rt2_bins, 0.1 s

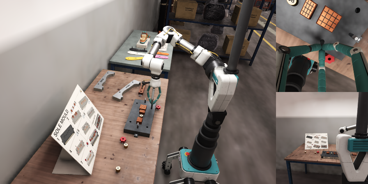R 444 -45 88, 0 0 -100, -13 -99 0, 1, tips 0 -8 199, 5 3 199, -6 3 199. Base. Camera 527 1080 900, 2 -84 -55, -100 -6 7

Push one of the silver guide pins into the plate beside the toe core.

0 128 128 124 128 128 128 255 128 129 127 124 126 127 130 127 127 128 128 128
